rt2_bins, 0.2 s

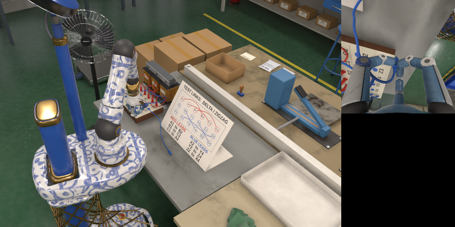R 245 337 98, 1 1 -100, -100 -7 -1, 5, tips 0 -15 133, 6 3 130, -7 8 132. Base. Camera -19 -1106 1359, 24 72 -65, 95 -30 1

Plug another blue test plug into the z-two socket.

0 137 135 152 130 127 119 255 128 129 127 126 127 127 131 127 127 128 128 128
